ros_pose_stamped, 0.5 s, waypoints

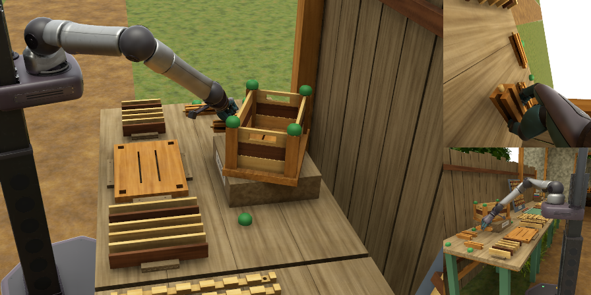R 660 -122 71, 52 -15 -84, 22 97 -4, 28, tips 16 26 124, 23 69 125, 6 69 125, -10 41 57, -21 40 52. Base. Camera -93 -1647 977, 36 78 -51, 91 -42 1
pose: {position: {x: 0.6600, y: -0.1221, z: 0.0712}, orientation: {x: 0.103, y: 0.954, z: -0.049, w: 0.279}}
gripper: {position: 0.0284}
thumb: {thumb_x: 0.0155, thumb_y: 0.0256, thumb_z: 0.1240}
index: {index_x: 0.0234, index_y: 0.0693, index_z: 0.1252}
middle: {middle_x: 0.0064, middle_y: 0.0688, middle_z: 0.1250}
ring: {ring_x: -0.0101, ring_y: 0.0412, ring_z: 0.0570}
little: {little_x: -0.0214, little_y: 0.0403, little_z: 0.0518}
base: {forward: 0.0000, left: 0.0000, turn_left: 0.000}

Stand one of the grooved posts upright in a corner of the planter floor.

pose: {position: {x: 0.6319, y: -0.1328, z: 0.1660}, orientation: {x: -0.030, y: 0.981, z: -0.103, w: 0.163}}
gripper: {position: 0.0146}
thumb: {thumb_x: 0.0171, thumb_y: 0.0442, thumb_z: 0.1189}
index: {index_x: 0.0228, index_y: 0.0597, index_z: 0.1228}
middle: {middle_x: 0.0061, middle_y: 0.0593, middle_z: 0.1217}
ring: {ring_x: -0.0105, ring_y: 0.0415, ring_z: 0.0567}
little: {little_x: -0.0211, little_y: 0.0405, little_z: 0.0516}
base: {forward: -0.0004, left: -0.0005, turn_left: 0.000}
